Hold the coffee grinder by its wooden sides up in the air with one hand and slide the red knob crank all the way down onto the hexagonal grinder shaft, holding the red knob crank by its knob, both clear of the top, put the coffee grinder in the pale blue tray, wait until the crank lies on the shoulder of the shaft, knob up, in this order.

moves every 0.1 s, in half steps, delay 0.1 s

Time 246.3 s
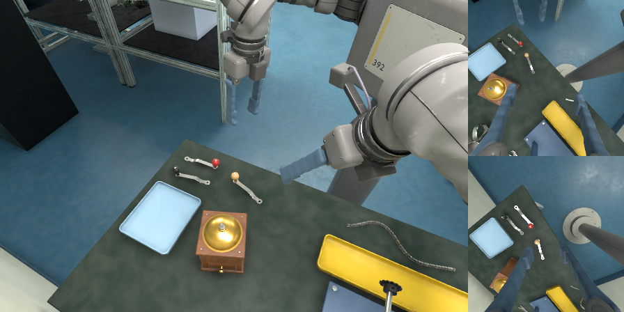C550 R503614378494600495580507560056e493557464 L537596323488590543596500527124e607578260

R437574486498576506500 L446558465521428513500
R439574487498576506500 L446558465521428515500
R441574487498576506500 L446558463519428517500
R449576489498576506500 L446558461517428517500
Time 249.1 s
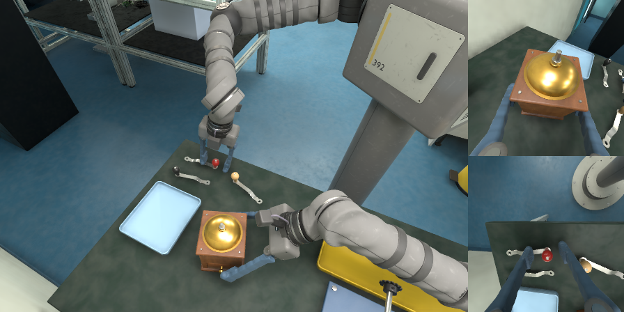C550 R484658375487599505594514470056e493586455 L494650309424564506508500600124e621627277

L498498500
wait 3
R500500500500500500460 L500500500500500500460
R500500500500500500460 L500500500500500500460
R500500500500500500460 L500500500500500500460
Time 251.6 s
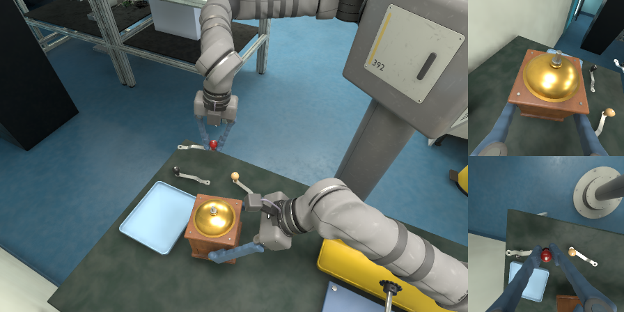C550 R484635375489599500599511496014e492575458 L489637313425565515519500598095e613620274

R500338498502434492500 L424472568500528502500
R498338492502436492500 L422478569500528502500
R491342482502436492500e514398473 L422480571500526502500
R478356459504436492500 L420482571502526502500
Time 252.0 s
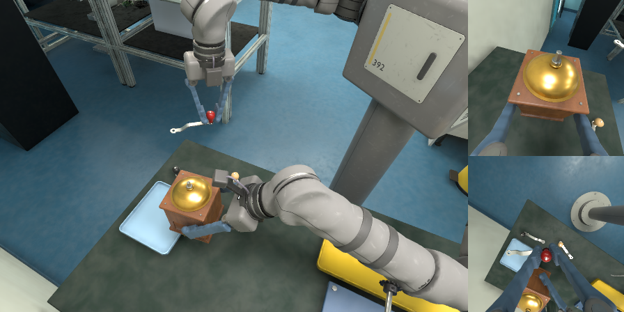C550 R484608374494600498594506532014e493557459 L476633325429565526535500594095e599617278

R500516500500506502500 L500496498500500502500
hold
R514582527
hold
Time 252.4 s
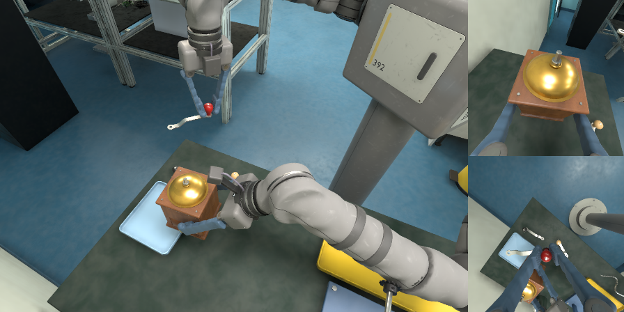C550 R483606374495600499593506536014e493552456 L476633325429565527535500593095e597616279

hold
R500484500500490498500 L511498511
R500466500502476496500 L522496529
R500450500502466496500 L523496549
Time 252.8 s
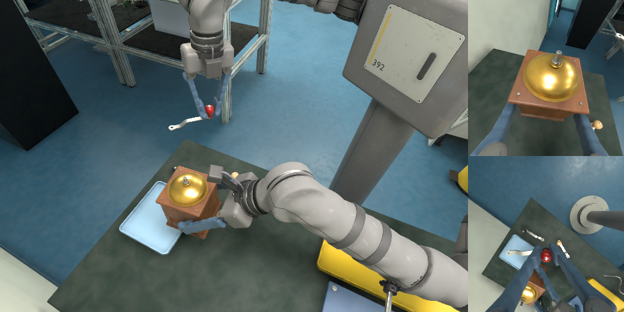C550 R484606374495600498593506537014e493553458 L477633326429565527535500594095e597616279

R500446502502464498500 L513494559
R496446500502464498500 L494494570
R492448502502464498500 L476494577
R484454503502462498500 L463490580502502502500
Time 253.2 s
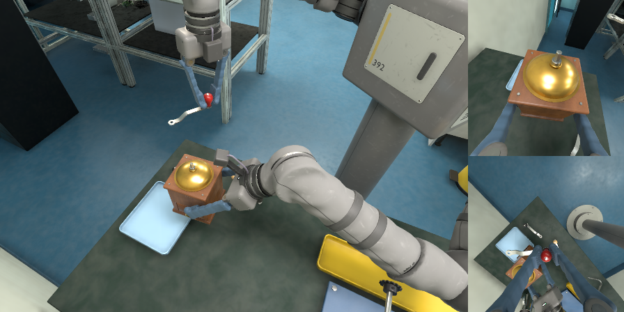C550 R483597374497600498583503555014e494547457 L478633336429565527535500594095e595618281

R478462503502462498500 L452488577
R472470504502464498500 L446486569
R468478504504464498500 L439486562e436482546
R460486506502470498500 L435484554e438468540
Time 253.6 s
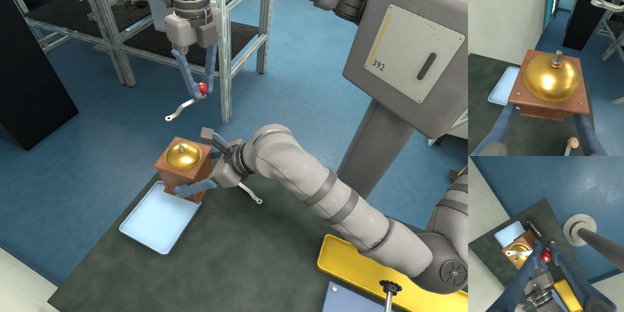C550 R480591375499600499570501572014e496542456 L470632348429565528536500593095e585617289

R456498506502476500500 L436486546500502504500e442468537
R464516506500486500500 L454486531
R478532503
R492530500
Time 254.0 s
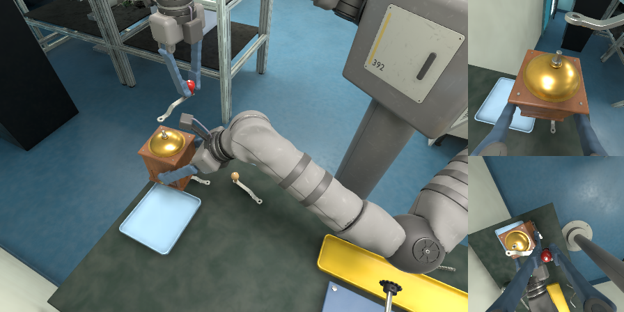C550 R473591376500600500560500580014e496540455 L460630356429564528537500593095e576612296

L500496500
hold
hold
hold
R500500500
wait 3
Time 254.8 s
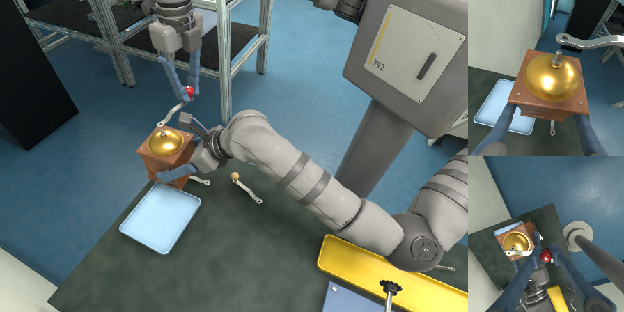C550 R472594376500600500560500580014e496542455 L460630356428564528537500593095e575612296

R500506500500498500500
R500514500
R500516500
R500514500500498500500
R500510500
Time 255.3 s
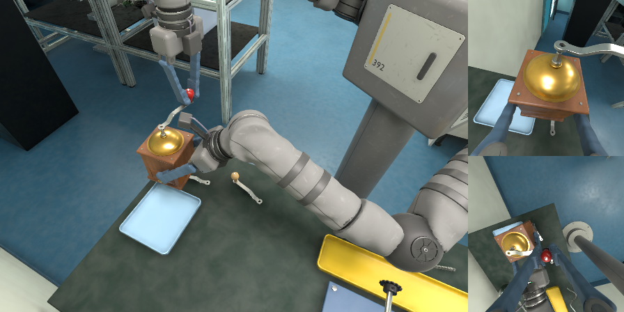C550 R472596376500600500559500581014e495543455 L460630356428564528537500593095e575612296

R500508500
R500508500
hold
R500504500
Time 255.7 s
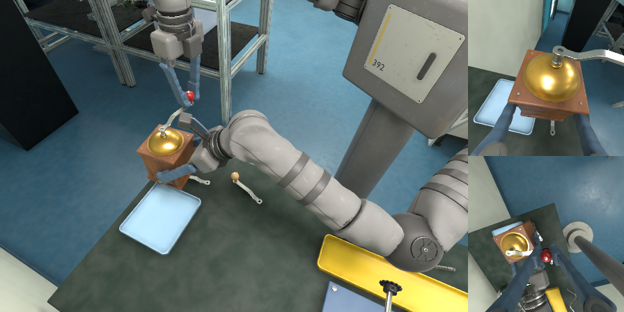C550 R472598375500600500558500581014e495544455 L460630356428564528537500593095e575612296

R500504500
hold
R500502502
R500502502
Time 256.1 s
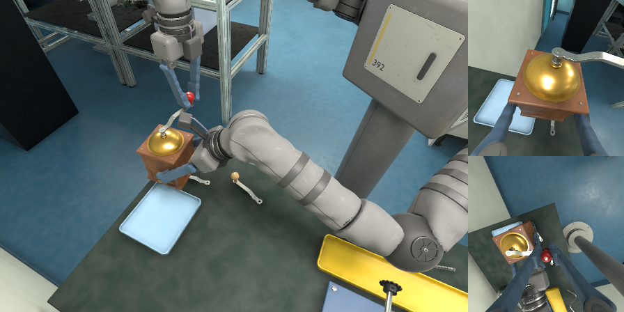C550 R472598375500600500558500581014e495544455 L460630356428564528537500593095e575612296

R502502504
R502502502
R504502500
R502502498
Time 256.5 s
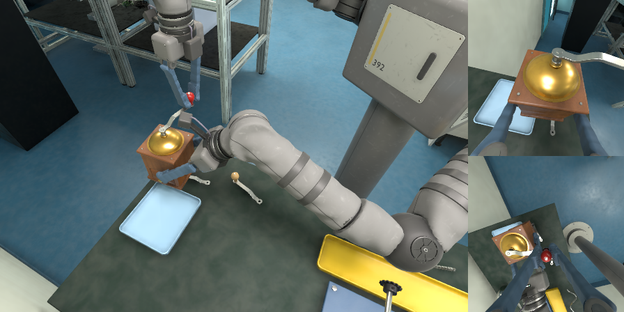C550 R472599376499600500558500581014e495544456 L460630356428564528537501593095e575612296

R500502498
hold
hold
hold
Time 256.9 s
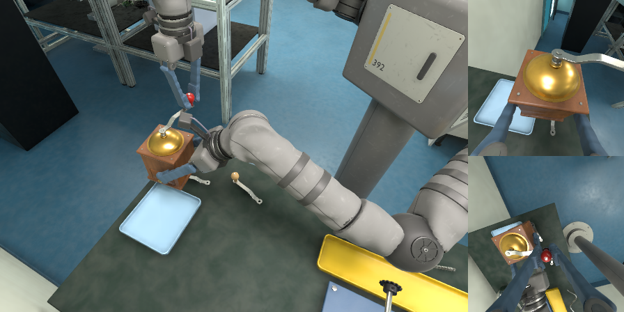C550 R472599375500600500558500581014e495545455 L460630356428564528537500593095e575612296

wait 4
R500502502
R500504500
R500508500
R500508500
R500508500
R500508500
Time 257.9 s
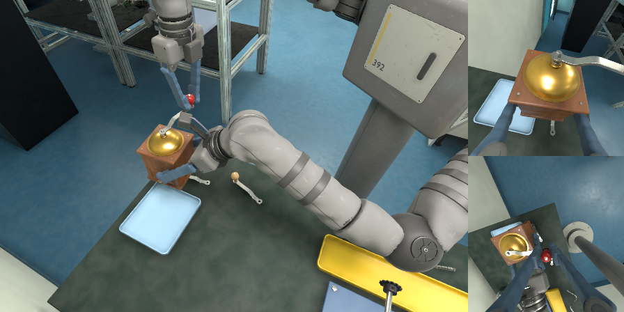C550 R472600375500600500558500581014e495545455 L460630356428564528537500593095e575612296

hold
hold
hold
R500500502500500500540
R500500502500500500540
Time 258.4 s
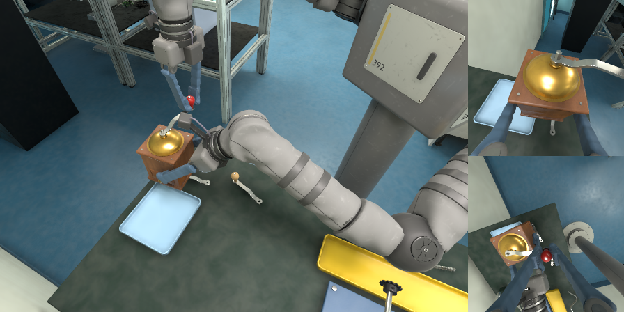C550 R472601375500600500558500581014e495546456 L460630356429564528537500593095e575612296

R500500502500500500540
R500500500502500500540
R500500500502500500526
hold
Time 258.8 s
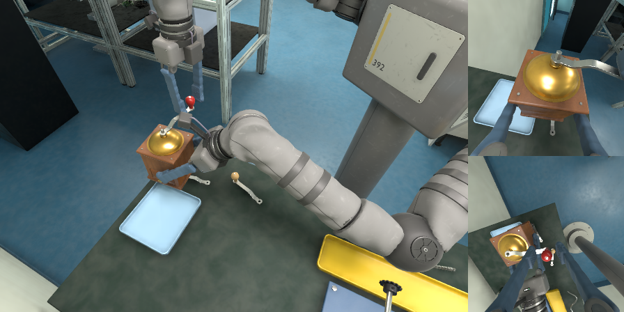C550 R472601376500600500558500581054e495546456 L460630356428564528537500593095e575612296

hold
R502500500
hold
hold
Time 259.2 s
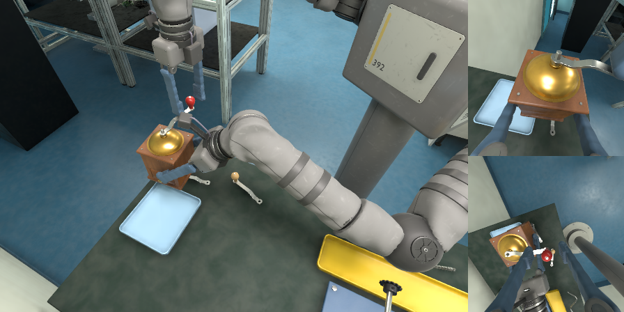C550 R472601376500600501558500581056e495545455 L460630356428564528537500593095e575612296

hold
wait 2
R500470500
R504444504
R521426519
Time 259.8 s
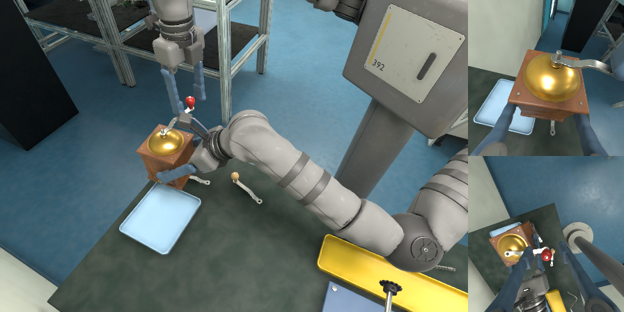C550 R472600376500600501558500581056e495545455 L460630356428564528537500593095e575612296

R544430538 L500498496500498500500
R566440560 L490504473500496500500
R580450576 L481512445500492500500
R591458585e517492589 L473518421502490500500
